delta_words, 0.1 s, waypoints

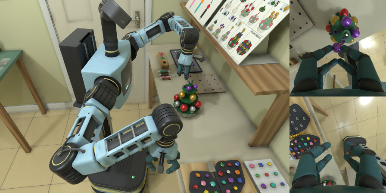R 56 597 338, 0 100 0, -98 0 19, 32, tips 19 -24 131, 19 24 131, -19 23 131, -19 -24 131. L 205 584 851, -1 100 2, -39 1 -92, 19, tips 19 16 131, 19 -20 131, -19 -6 127, -19 6 127. Base. Camera 1601, 0 65 76, 100 0 0

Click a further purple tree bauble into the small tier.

R right 0 tipaway 0 close 1t500501500i500500500m500500500r500500500 L left 5 up 11 near 19 cw 1 close 14t500487496i500520493m500507496r500493496 B500500500
